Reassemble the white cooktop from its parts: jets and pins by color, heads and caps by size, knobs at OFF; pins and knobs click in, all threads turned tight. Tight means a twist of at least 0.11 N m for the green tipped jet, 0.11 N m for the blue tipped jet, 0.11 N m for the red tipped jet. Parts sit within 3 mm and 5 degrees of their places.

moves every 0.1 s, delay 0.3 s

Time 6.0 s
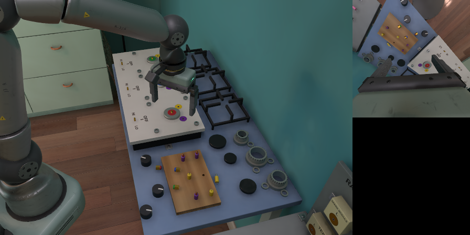C543 R496644417500600500412500548110e416553388

hold
hold
hold
hold
R500504499500503499460
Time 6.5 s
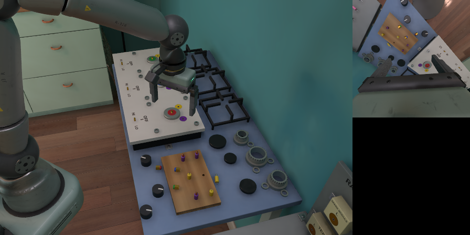C543 R496644417500600500412500548110e417550389

R501509498500506497460
R502517497500512494460
R502526495500518491460
R503534493501522488476
R503538492502525486500
R503540492503527485500
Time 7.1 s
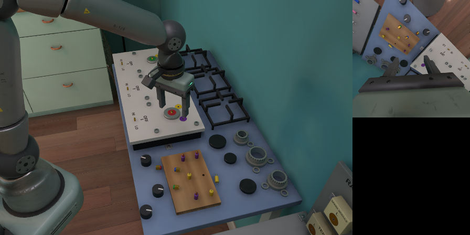C543 R497650416507600499420506560038e416550389

R503540492505527485500
R503540492507526485500
R503539492508526485500
R503538493509525485500
R503535494510522486500
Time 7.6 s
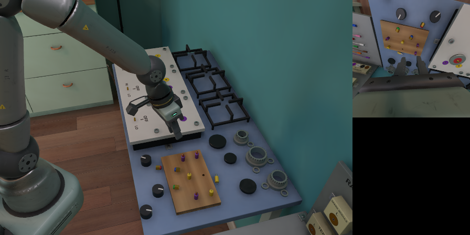C543 R498672412532595496462517591029e419553398

R503529493509518488500
R502522494507514490500
R501515497505509493500
R501509498503505496500
hold
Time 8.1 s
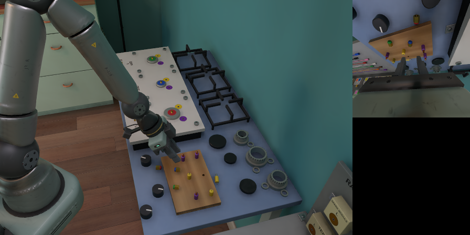C543 R500691408553585493506505600029e424564421

R500501500
R499500501500500500500
R500500500
R500501500
R500505500
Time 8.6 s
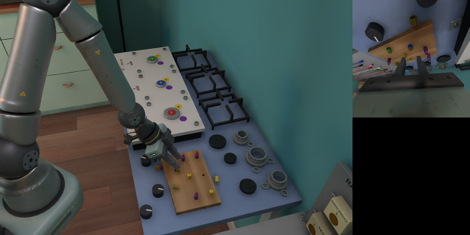C543 R500695407557582492513500599029e426566424

R499510500500499500500
R499516500
R499519500
R500515500
R500510500
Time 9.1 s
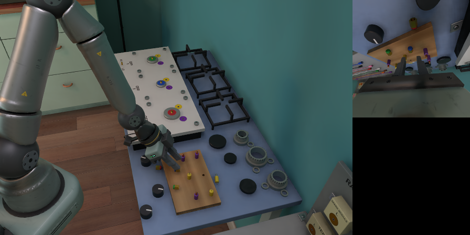C543 R500698407557582493512500599029e430569427

R500505500
hold
hold
R500500500500500500471
hold
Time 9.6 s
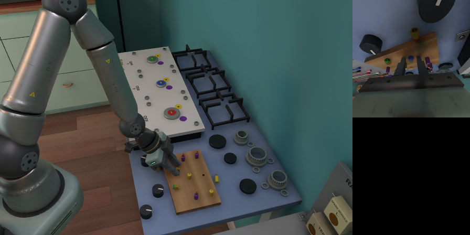C543 R500704407557582493512500599029e434573429

hold
hold
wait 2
R500496500
R500491502499499500500
R497483514493493501500
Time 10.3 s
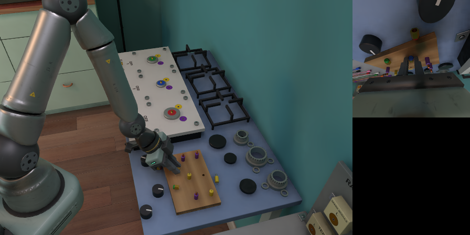C543 R500704407557582493512500599015e434573429

R495477526486486501500
R494474532482484501500
R495474532482484502500
R495477533481483502500
R495481535480483503500
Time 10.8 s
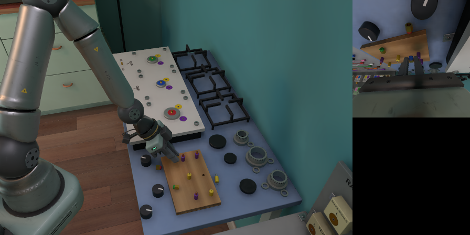C543 R497693418557581487491522597015e415571435

R494486538479482503500
R493491538479481504500
R493495540478480506500
R493498541477480507500
R493499541477480507500
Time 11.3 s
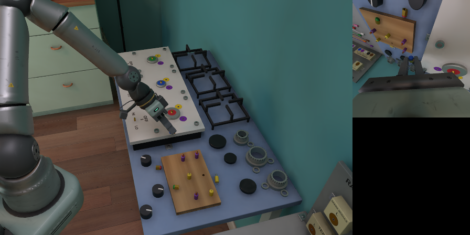C543 R494684436558578477461552576015e394578443

R493499542476480507500
R493499542476480508500
R493500542477481509500
R493499541477481510500
R493499542477482511500
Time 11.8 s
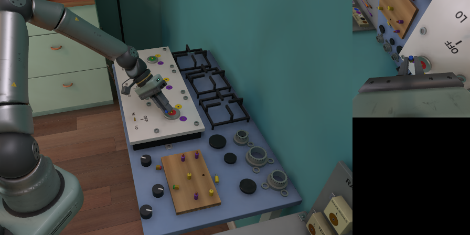C543 R490683460558573464431568525015e392585450

R493499542477482511500
R493499541477482511500e512523514
R493500538479484511500e512525515
R494502534480486511500e514526514
R495504531482488510500
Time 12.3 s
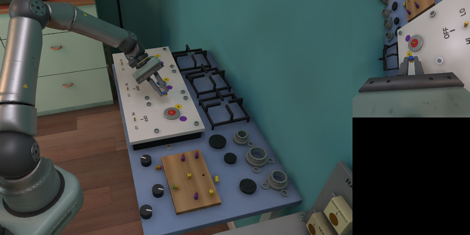C543 R486683486558566452419547466015e399595457

R496505528485489509500
R496506524487490508500
R496508522488492508500
R497508521489493507500
R498507518490493506500
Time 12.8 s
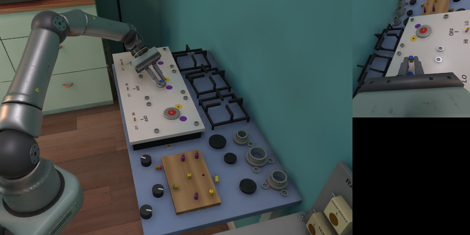C543 R484685500558561445423520440015e407610463

R497505513492495505500
R498504508495497503500
hold
hold
hold
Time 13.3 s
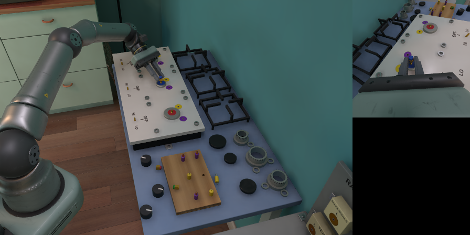C543 R482688509557557441428500430015e412623466

R501502501
R501504501
R501506500
R500506500
R500504500
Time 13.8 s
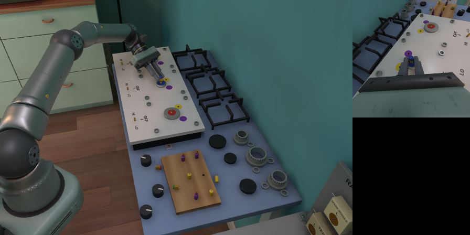C543 R482689509557557441428500430015e413624467

hold
hold
R500501500500500500511
hold
hold
hold
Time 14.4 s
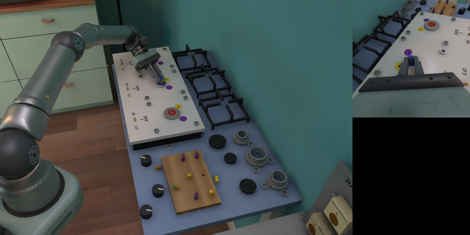C543 R482691509557557441428500430016e413625467

R500499500500498503500
R500499500499495508500
R500499500498491514500
R501499500498487520500
R501499500498484523500
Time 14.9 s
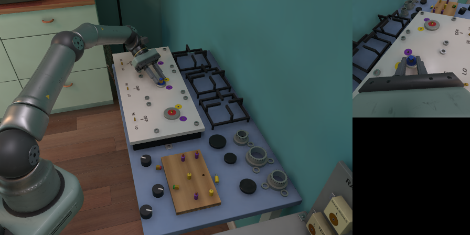C543 R482691509556560443431496428026e413623466

R500499500499482523500
R500500500500481522500
R500501500501480522500
R500502500501479521500
R499502500502477520500
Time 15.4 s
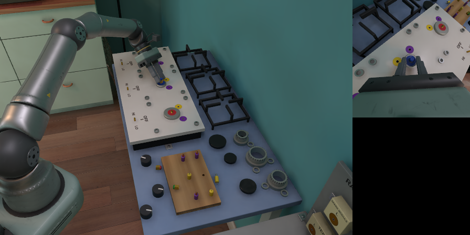C543 R483690509544578455460472413026e420608460

R499502500503477519500
R500502500504477518500
R501502500505476517500
R500501500506475516500
R500501500507475515500
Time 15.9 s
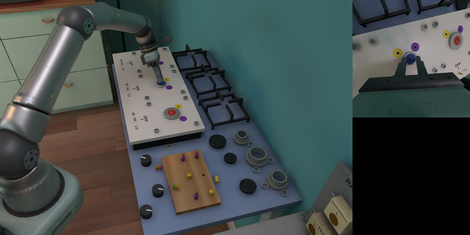C543 R482691509526593474512470405026e432597451

R500500500508475514500
R500500500508478511500
R501500500507484508500
R500500500504490505500e508498493
hold
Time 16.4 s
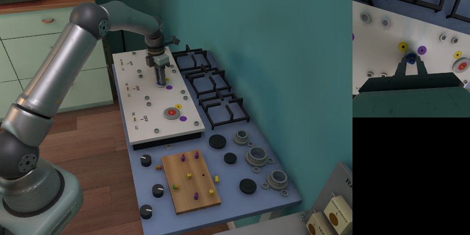C543 R482692509505600494560492421026e445591439

R500500500500500500474
hold
R500500500500500500500
hold
hold
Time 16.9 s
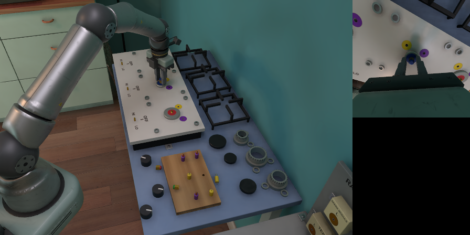C543 R483692509500600500570500428013e447591438

hold
R500501500
R500502500500504500500
R500502500500522500500
R500502500500542500500
R500502500500551500500
R500502500500552500500
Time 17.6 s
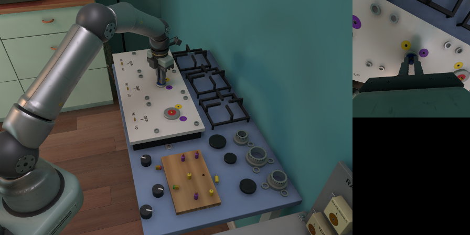C543 R483692509500600500559500419013e446590438

R500502500500552500500
R500502500500553500500
R500502501500553500500
R500502501500553500500e484503510
R500502501500553500500
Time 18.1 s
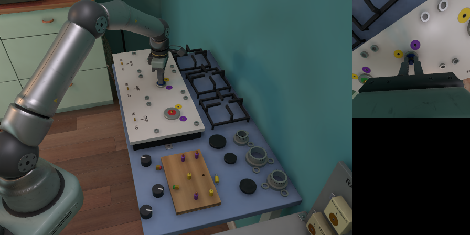C543 R483692509500600500465500406013e440590442

R500502501500552500500
R500502501500552500500
R500501501500553500500
R500501501500553500500
R500501501500553500500
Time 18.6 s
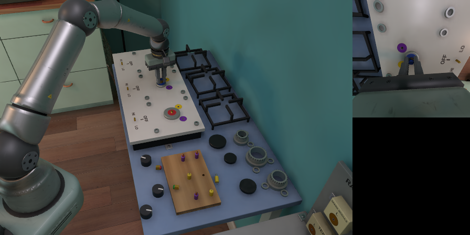C543 R482692509500600500402500480013e432591447

R500501501500552500500e486507511
R500501501500553500500
R500501501500553500500
R501501501500552500500
R501501501500552500500
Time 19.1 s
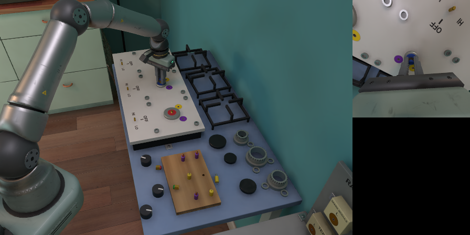C543 R482692509500600500431500572013e425594451

R501501501500553500500
R501501501500553500500
R501501501501553500500e487509508
R501501501500552500500
R501501501500552500500
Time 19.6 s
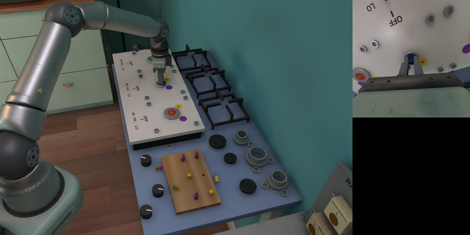C543 R482692509500600499524501597013e420597455

R501501500501553499500
R500501500500553499500
R500501500500552500500
R500500500500552500500e490512507
R500500500500552500500
